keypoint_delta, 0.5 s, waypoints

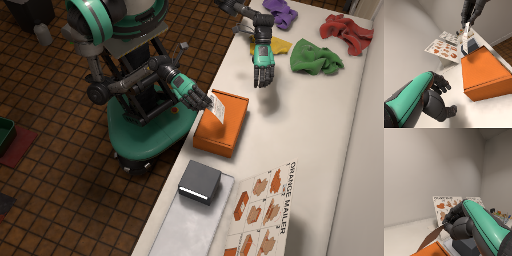R 55 1046 771, 74 59 -32, 15 -60 -78, 0, tips 14 46 122, 22 51 124, 3 51 124, -12 50 121, -28 51 109. L 251 1131 934, 1 96 -29, 3 29 96, 40, tips 15 -19 124, 21 -75 126, 4 -74 126, -13 -76 122, -28 -77 109. Base. Camera 2073, 0 84 54, 100 0 0

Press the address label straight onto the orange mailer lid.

R543553536497483461486477454t512524487i497478487m501493496r500499501l500500500 L491506463491498523497513529t500500500i500500500m500500500r500500500l500500500 B500500500
